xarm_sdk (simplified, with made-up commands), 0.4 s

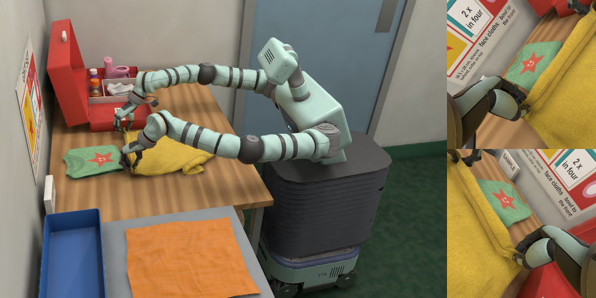R 822 -116 815, 0 0 -100, 96 27 0, 1, tips 14 35 103, 17 49 105, 4 48 104. L 823 124 815, 0 0 -100, -98 22 0, 2, tips 14 -34 103, 18 -48 105, 4 -48 104. Base. Camera 917 1317 1671, -27 -79 -55, -96 28 7
right.set_servo_cartesian([822.1, -116.2, 815.2, 180.0, 0.0, 105.7])
right.set_gripper_position(12)
right.move_thumb(13.5, 34.8, 102.8)
right.move_index(17.0, 48.5, 104.7)
right.move_middle(3.6, 48.5, 104.2)
left.set_servo_cartesian([822.8, 124.0, 815.4, -179.9, 0.1, -102.5])
left.set_gripper_position(16)
left.move_thumb(14.0, -33.9, 102.8)
left.move_index(18.5, -47.6, 104.7)
left.move_middle(4.0, -48.4, 104.2)
base.move(0.0, 0.0, 0.0)

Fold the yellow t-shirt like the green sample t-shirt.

right.set_servo_cartesian([821.2, -116.6, 813.8, 180.0, 0.0, 105.7])
right.set_gripper_position(0)
right.move_thumb(13.7, 40.8, 100.8)
right.move_index(16.9, 42.0, 102.7)
right.move_middle(3.7, 46.3, 103.2)
left.set_servo_cartesian([822.1, 123.8, 814.5, -179.9, 0.1, -102.5])
left.set_gripper_position(0)
left.move_thumb(13.9, -39.9, 100.8)
left.move_index(17.6, -41.8, 102.7)
left.move_middle(4.0, -45.7, 103.1)
base.move(0.0, -0.1, 0.0)
